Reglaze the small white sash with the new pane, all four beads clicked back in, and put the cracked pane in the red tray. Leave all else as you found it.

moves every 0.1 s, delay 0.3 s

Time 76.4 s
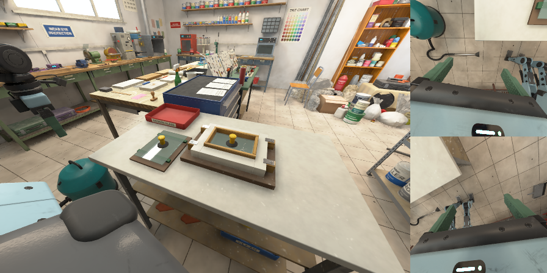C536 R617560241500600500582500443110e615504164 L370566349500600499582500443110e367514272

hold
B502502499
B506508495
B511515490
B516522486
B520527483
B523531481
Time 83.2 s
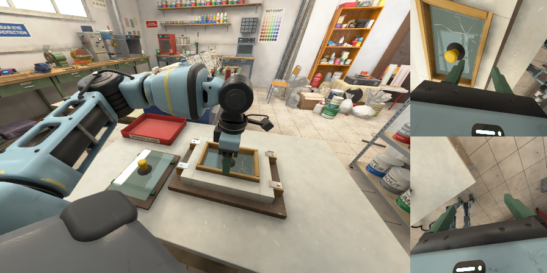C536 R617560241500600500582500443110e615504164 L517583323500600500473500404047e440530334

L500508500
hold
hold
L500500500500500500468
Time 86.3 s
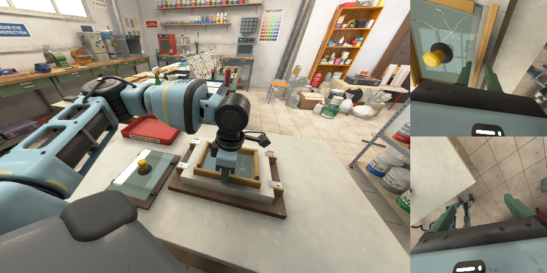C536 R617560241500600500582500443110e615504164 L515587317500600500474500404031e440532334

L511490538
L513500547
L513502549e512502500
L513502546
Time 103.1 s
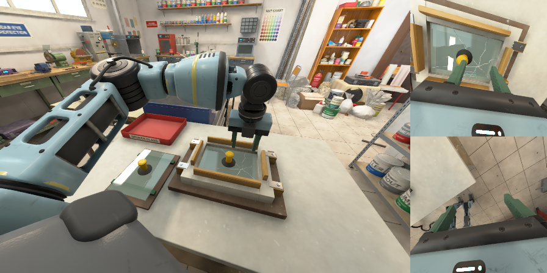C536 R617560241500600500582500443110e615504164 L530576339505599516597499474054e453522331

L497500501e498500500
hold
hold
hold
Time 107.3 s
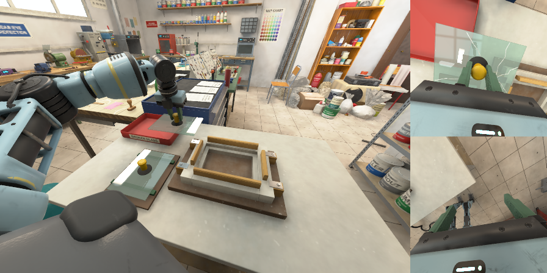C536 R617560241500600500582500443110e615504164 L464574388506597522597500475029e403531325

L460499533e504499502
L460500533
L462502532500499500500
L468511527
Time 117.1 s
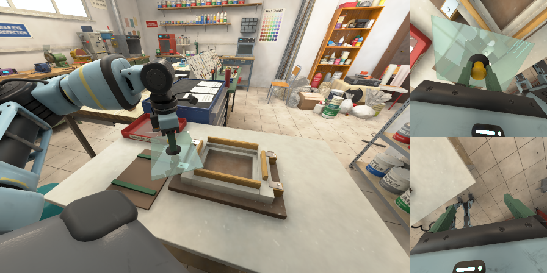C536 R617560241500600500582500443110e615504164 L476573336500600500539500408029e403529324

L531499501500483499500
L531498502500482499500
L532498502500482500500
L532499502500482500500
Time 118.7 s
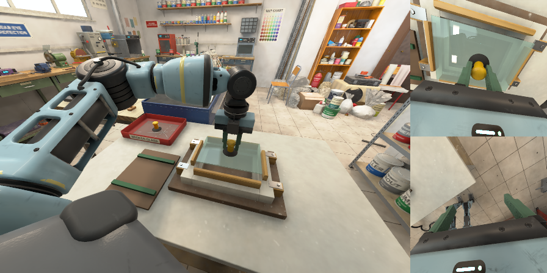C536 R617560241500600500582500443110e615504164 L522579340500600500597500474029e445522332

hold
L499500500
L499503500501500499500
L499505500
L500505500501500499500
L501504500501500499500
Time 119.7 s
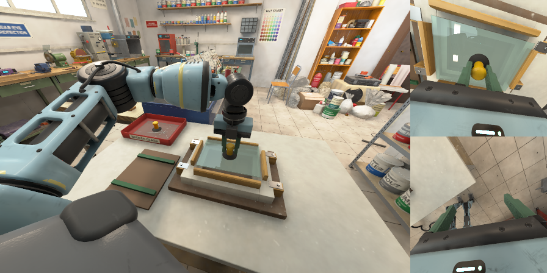C536 R617560241500600500582500443110e615504164 L522583340502600502597498474029e443524332

L500505500501500499500
L501505500501500499500
L499503499
L497501498
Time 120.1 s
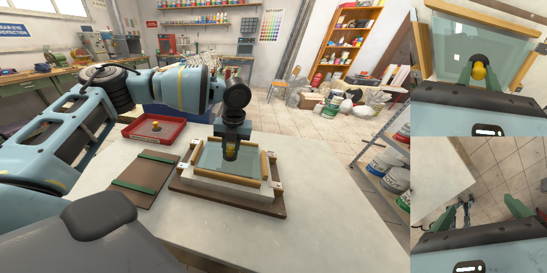C536 R617560241500600500582500443110e615504164 L522585340504600503597497474029e443525333

L496500498
L497500498e497496499
L498501499
L499503500499500502500
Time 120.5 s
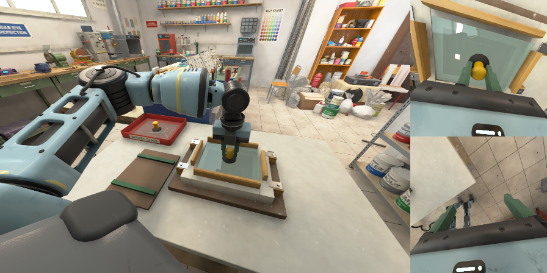C536 R617560241500600500582500443110e615504164 L521587340505600504597496474029e442526333

L500504500497500503500
L500505500497500503500
L500505500498500502500
L500505501
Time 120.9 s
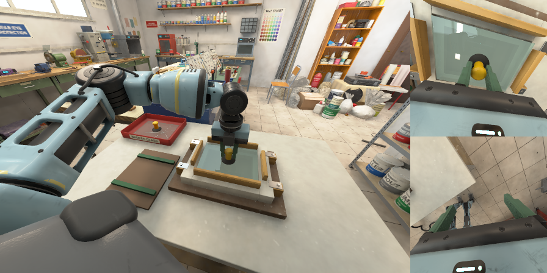C536 R617560241500600500582500443110e615504164 L521588339503600502597497475029e442526333

L500504501500500501500
L501504500
L500504500
hold
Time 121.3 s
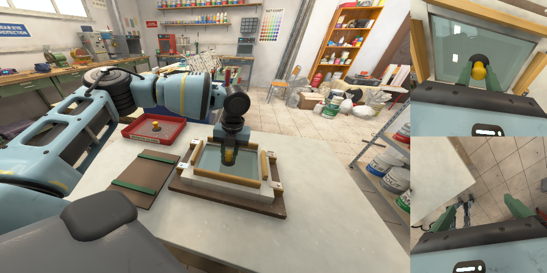C536 R617560241500600500582500443110e615504164 L521590339501600500597499475029e444527333

L500501500
hold
hold
L500499500500500500500
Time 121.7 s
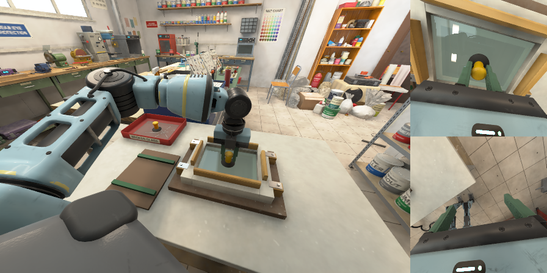C536 R617560241500600500582500443110e615504164 L521591340499600500597501475029e445527333

hold
hold
hold
L500500500500500500525
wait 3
L500498500
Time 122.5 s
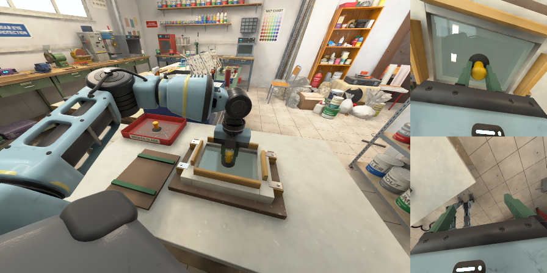C536 R617560241500600500582500443110e615504164 L521591340499600500597501475036e445527333

L500490500500500499500
L500481500
L500472501500500499500
L501469503500502500477
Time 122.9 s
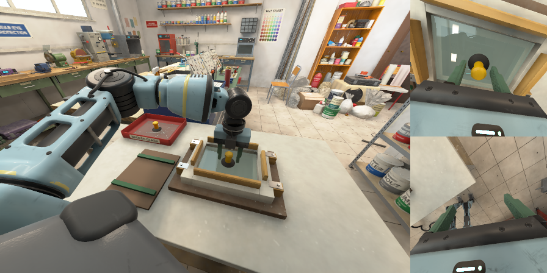C536 R617560241500600500582500443110e615504164 L521591340499600500597501475054e445527333

L502477505500509500500
L503487508500517500500e504494498
L503494511500525500500
L503497513500530500500
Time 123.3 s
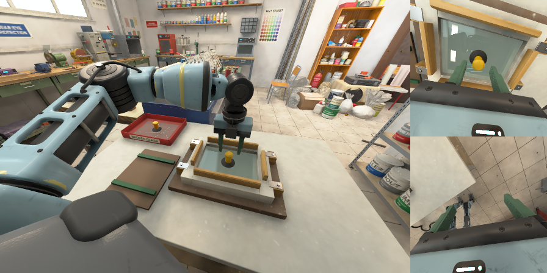C536 R617560241500600500582500443110e615504164 L521580340500600500596500474044e444523332

L503499514500531500500
L504500515501532500500
L505501516501533500500e509502500
L505501516501532500500
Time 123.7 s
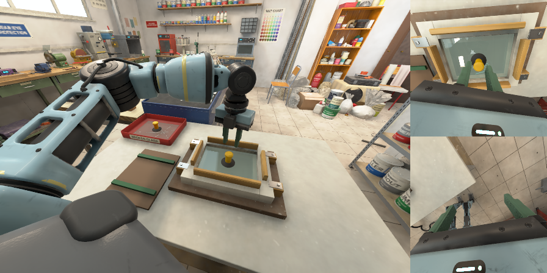C536 R617560241500600500582500443110e615504164 L523576345500600500582500442031e446523332

L504500516501532500500
L504501515500532500500
L505501515500532500500
L504500516501532500500
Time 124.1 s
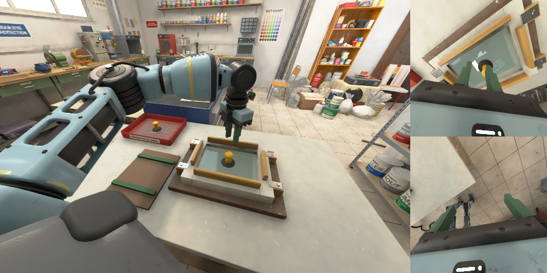C536 R617560241500600500582500443110e615504164 L525576352501600500545500411031e449525332

L504500515501530500500e510502499
L504500512501526500500e508499498
L502500507501515500500
hold
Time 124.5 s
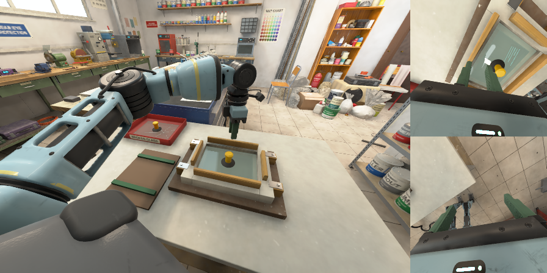C536 R617561241500600500582500443110e615504164 L526577359500600500492500400031e455528332

hold
hold
hold
L500508500
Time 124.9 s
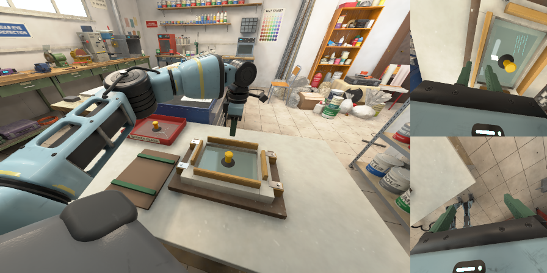C536 R617560241500600500582500443110e615504164 L527576362500600500473500404031e456528332

L500516500
L500522500499500500500
L500522501
L500519500
L500513500
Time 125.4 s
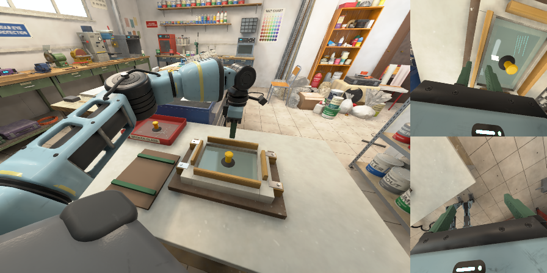C536 R617560241500600500582500443110e615504164 L527581362500600500474500404031e455531333

L500507500
hold
hold
L499500500500500500468
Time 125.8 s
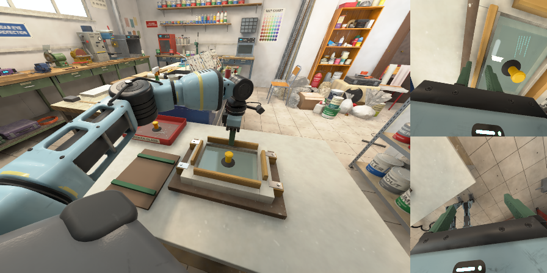C536 R617560241500600500582500443110e615504164 L527588362500600500474500404031e455534333

hold
hold
hold
hold
hold
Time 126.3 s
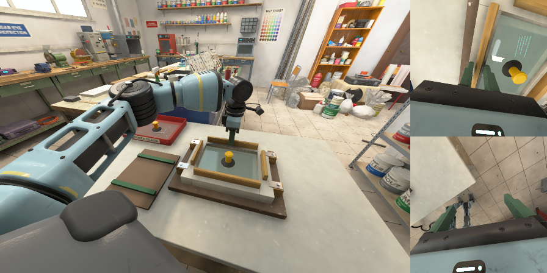C536 R617560241500600500582500443110e615504164 L527589362500600500474500404012e455534333

L500499500
L501496500500500499500
L501492498500500498500
L499493493499499497500
L497495489499499497500
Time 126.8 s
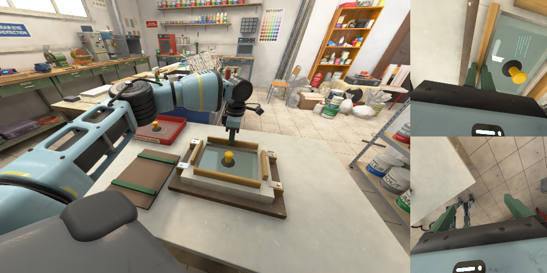C536 R617560241500600500582500443110e615504164 L527588362500600500474500404011e455534333

L496498486499500498500
L497500486e490496501
L499504490
L500506497
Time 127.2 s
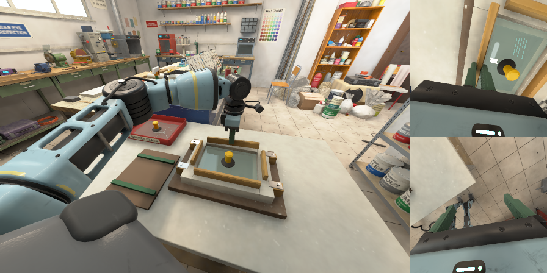C536 R617560241500600500582500443110e615504164 L526586358504600499474500403011e451533334

L499507500
L499505501
L499503502
L499501503
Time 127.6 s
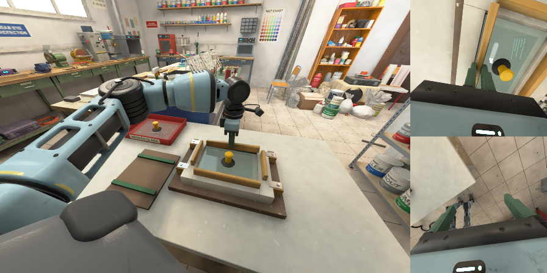C536 R617560241500600500582500443110e615504164 L526588355505600498474500403011e449533334

L498500504
L498500505
L498501503501500501500
L499503503502500503500
